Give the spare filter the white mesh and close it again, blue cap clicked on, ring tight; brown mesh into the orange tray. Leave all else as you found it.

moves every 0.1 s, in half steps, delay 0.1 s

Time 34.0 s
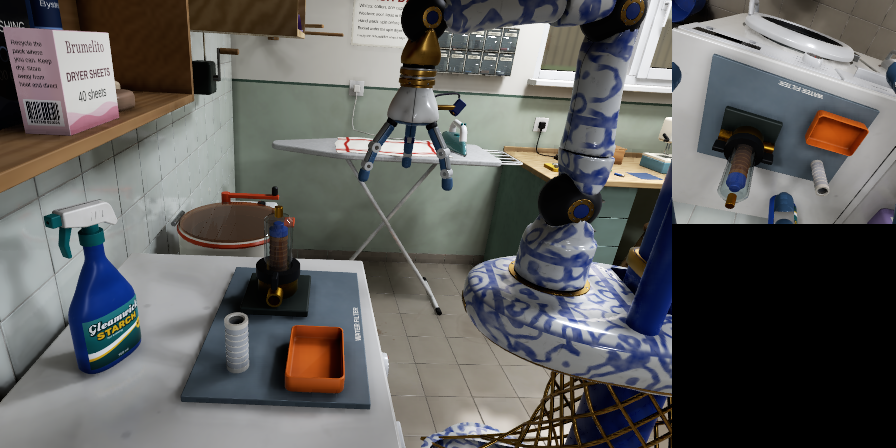C522 R535548440500600500483500401142t500418647i571541647m429541647e616478452

hold
B502505500
B508516500
B516530500
B522540500
B523545500
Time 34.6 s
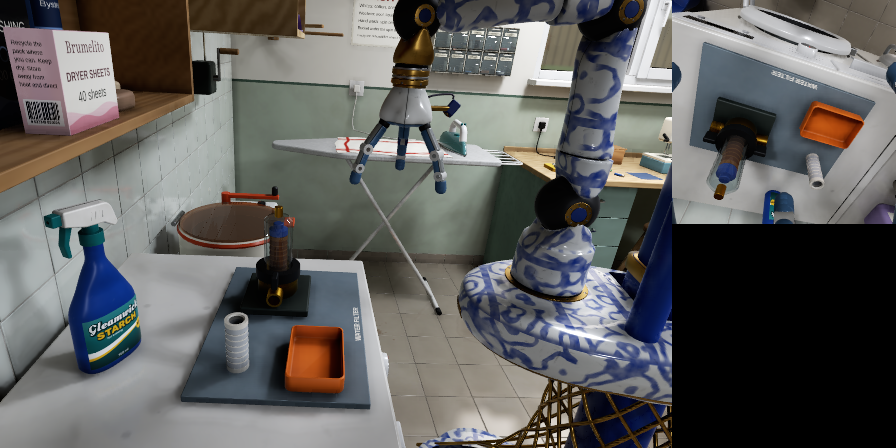C522 R526548428500600500483500401142t500418647i571541647m429541647e608478442

B521541500
B516531501
B509517501
hold
hold
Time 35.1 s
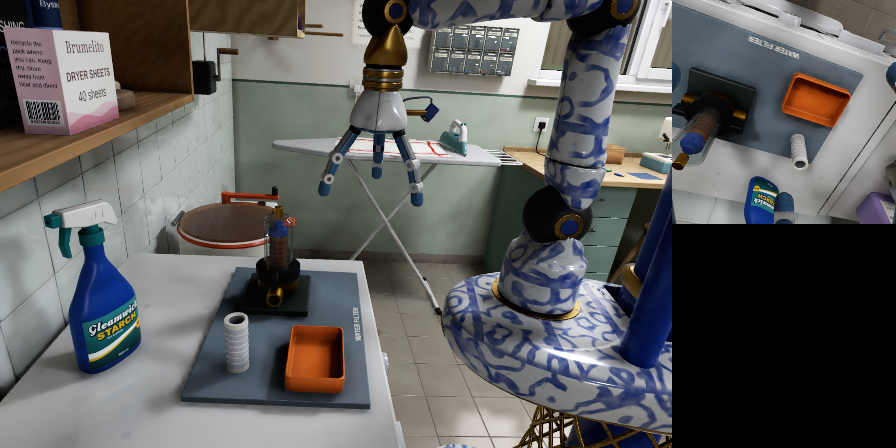C522 R519548418500600501484500401142t500418647i571541647m429541647e599478430

hold
hold
hold
hold
R486518504500514500500
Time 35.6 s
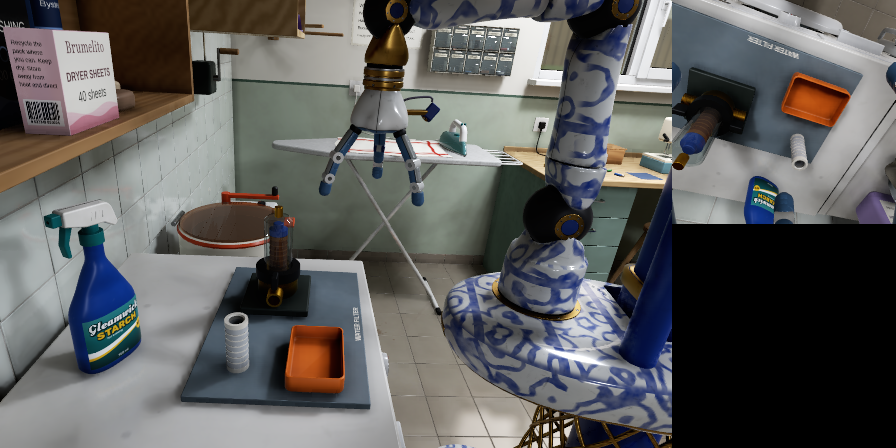C522 R518548418500600500483500401142t500418647i571541647m429541647e599478430

R470540508500528500500
R455560514500536500500
R449568517500536500500
R455560514500532500500
R466542511499526502500
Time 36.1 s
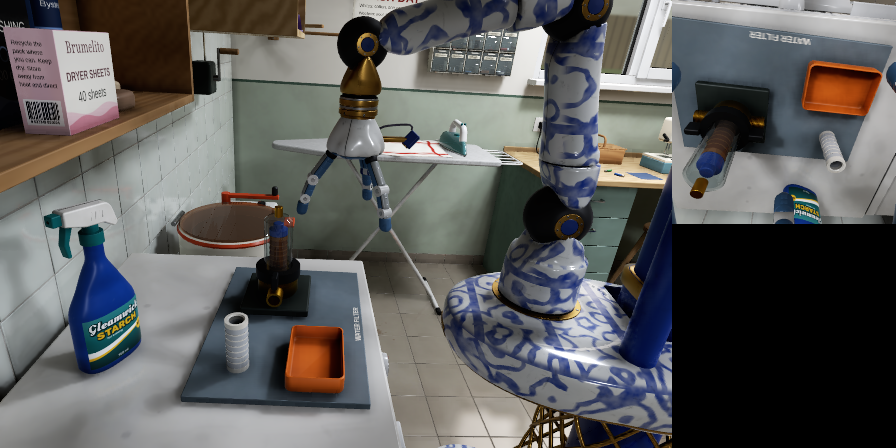C522 R508562421501600500457501410142t500418647i571541647m429541647e587480431

R484520504499516502500
R496506502
hold
hold
R479512500500512500500
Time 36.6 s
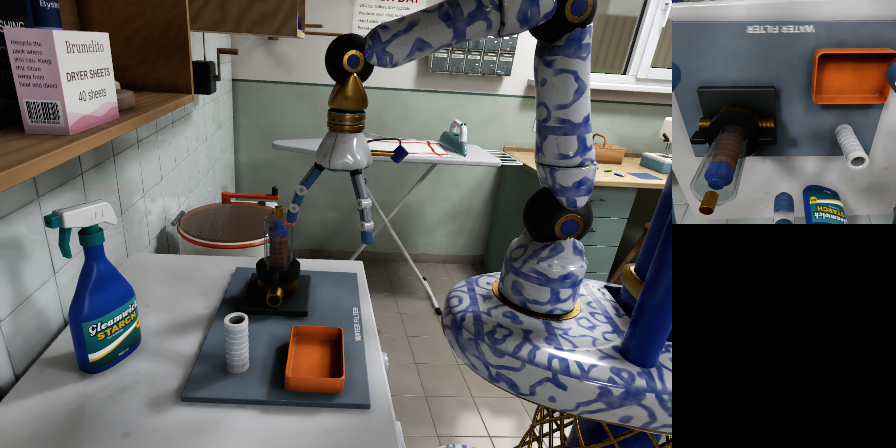C522 R506565422500600500451500413142t500418647i571541647m429541647e584480432

R457526499500524500500
R436548496500530500500
R431568495499530502500
R443586495499530502500
R460592498499530502500
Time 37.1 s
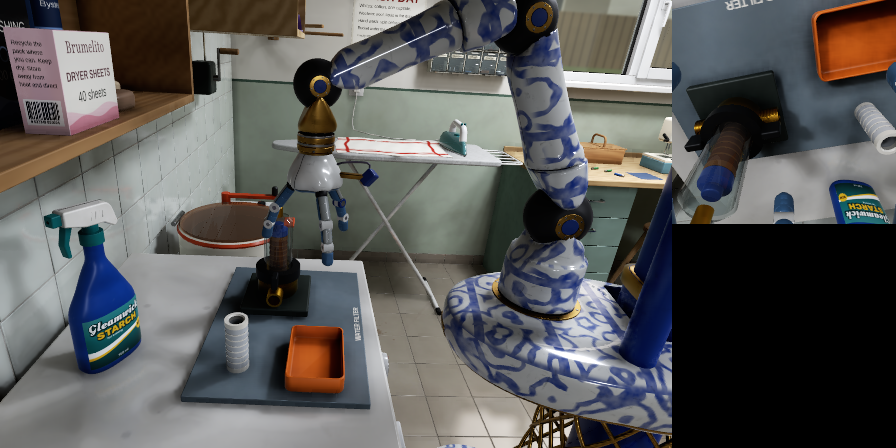C522 R491581421501600500429500429142t500418647i571541647m429541647e567486431

R479578500501530503500
R493558500501528503500
R500530500501518503500
hold
R500500500500500500500
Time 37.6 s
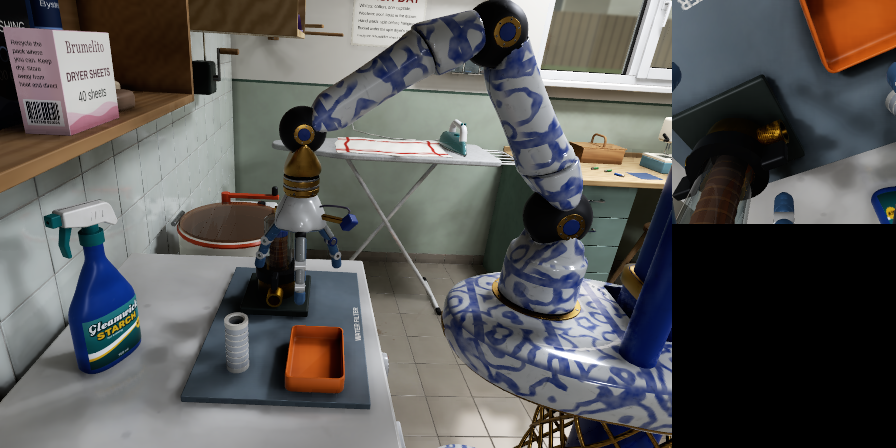C522 R489592420500600500419500442142t500418647i571541647m429541647e561490430

hold
hold
R501520498
R501538498
R501542498
